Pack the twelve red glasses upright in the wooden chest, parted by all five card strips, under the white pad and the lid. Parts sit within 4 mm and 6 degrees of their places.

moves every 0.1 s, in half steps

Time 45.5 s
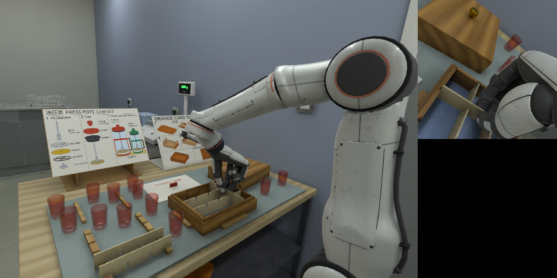C513 R521589434503600503576496565000t521558676i534576678m509577678r486561579l469559572e562491334

R502514499
R502512499
R502510499
hold
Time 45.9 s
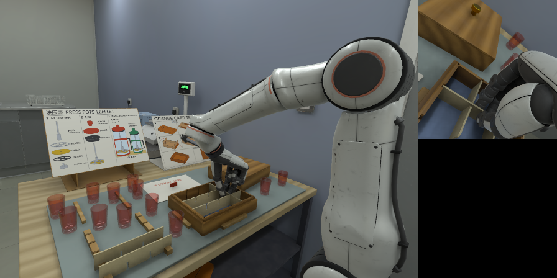C513 R521591434503600503576496565000t521558676i534576678m509577678r486561579l469559572e561491335

hold
Rt501508498i499496499m500495498
Rt499500500i500499500m500499500
R502500499t500499500i500501500m500501500
Rt500499500i500502500m500502500
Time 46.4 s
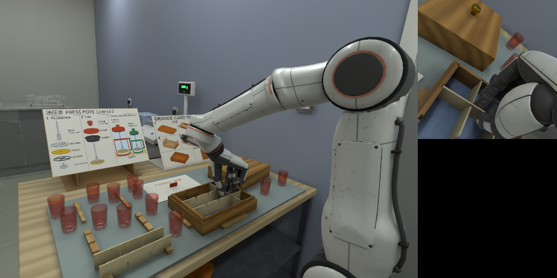C513 R521591434503600503576496565001t521555677i534578678m509578678r486561579l469559572e561491334

R500500500t500499500i500503500m500503500
Rt500498500i500503500m500503500
Rt500494500i500504500m500504500r500498505l501498505
Rt501495500l500498504
